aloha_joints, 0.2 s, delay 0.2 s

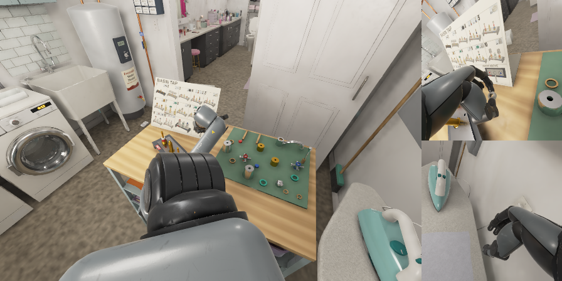R joints 12 46 -12 130 37 -86 30, 527 -238 1109, 0 0 -100, 98 18 0, 34, tips 17 21 123, 26 72 125, 6 72 125, -15 72 121. L joints -21 20 49 108 3 -82 58, 189 716 993, 10 1 -99, 18 -98 1, 5, tips 17 -30 107, 25 -60 109, 6 -45 65, -13 -42 58. Torso joints 789. Base. Head 77 43. Camera 69 81 1550, 17 72 -68, 97 -23 0
[-0.373, 0.350, 0.851, 1.886, 0.048, -1.438, 1.008, 0.06, 0.017, -0.030, 0.107, 0.025, -0.060, 0.109, 0.006, -0.045, 0.065, -0.013, -0.042, 0.058, 0.211, 0.805, -0.213, 2.272, 0.640, -1.509, 0.520, 0.36, 0.017, 0.021, 0.123, 0.026, 0.072, 0.125, 0.006, 0.072, 0.125, -0.015, 0.072, 0.121, 0.789, 0.000, 0.000, 0.000, 1.339, 0.743]

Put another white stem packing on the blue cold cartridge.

[-0.496, 0.172, 0.948, 2.113, -0.010, -1.556, 1.099, 0.00, 0.018, -0.034, 0.106, 0.025, -0.056, 0.108, 0.006, -0.045, 0.065, -0.013, -0.042, 0.058, 0.211, 0.805, -0.214, 2.272, 0.639, -1.509, 0.520, 0.36, 0.017, 0.021, 0.124, 0.026, 0.073, 0.125, 0.006, 0.072, 0.124, -0.015, 0.072, 0.121, 0.789, 0.000, 0.000, 0.000, 1.338, 0.743]
